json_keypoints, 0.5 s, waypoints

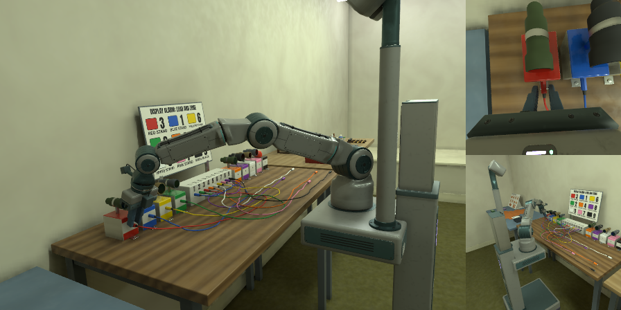R 602 538 60, 39 2 -92, 5 -100 -1, 20. Base. Camera -231 1176 440, 55 -81 -18, -83 -55 -5
{"arm": {"points": [555.2, 534.7, 171.1, 600.5, 557.8, 60.5, 602.5, 517.5, 60.3]}, "base": [0.0, 0.0, 0.000]}

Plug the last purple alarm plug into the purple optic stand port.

{"arm": {"points": [518.0, 468.7, 233.1, 564.9, 486.3, 122.2, 562.7, 446.0, 122.3]}}
